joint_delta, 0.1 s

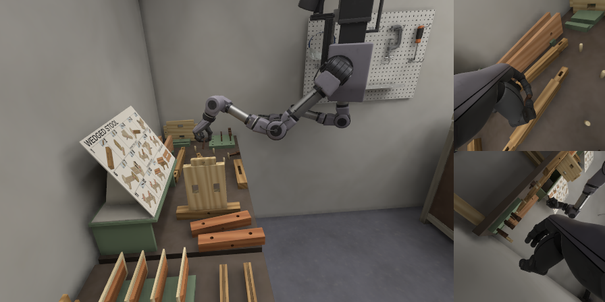R joints -13 5 117 76 -34 -160, 512 -171 922, 100 -5 5, 6 100 -4, 36, tips 15 21 124, 23 73 126, 5 73 125, -13 73 122, -33 73 109. L joints 37 14 81 7 -90 14, 621 393 957, -13 -7 -99, -94 -30 15, 0, tips 15 -35 108, 22 -54 109, 5 -45 62, -12 -42 56, -28 -40 51. Torso joints 624. Base. Camera -3 1377 1416, 41 -82 -40, -90 -43 -5

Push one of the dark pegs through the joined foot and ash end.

R500500500499500500499t500500500i500500500m500500500r500500500l500500500 L529535464484491448501t501497498i500503498m500500500r500500500l500500500 B500500500
